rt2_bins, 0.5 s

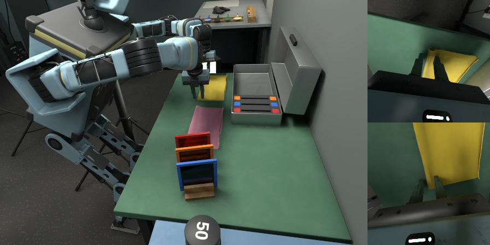R 488 75 15, 4 15 -99, 100 0 4, 25. L 492 279 14, 3 -13 -99, 100 -1 4, 25. Base. Camera 657 -838 542, -21 78 -58, 98 20 -9

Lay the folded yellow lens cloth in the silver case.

0 128 128 128 127 128 128 255 128 128 128 128 127 128 255 128 128 128
